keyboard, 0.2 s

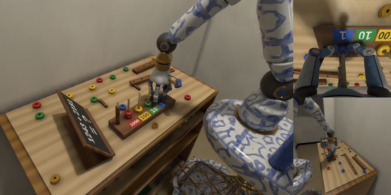R 97 511 620, 0 100 0, -97 0 -26, 27, tips 0 -20 146, 20 11 146, -18 11 146. Base. Camera 570, 6 64 76, 100 -10 0

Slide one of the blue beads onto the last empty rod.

> a1 r34 z2 thumb 0 -4 0 index 3 1 0 middle -2 2 0
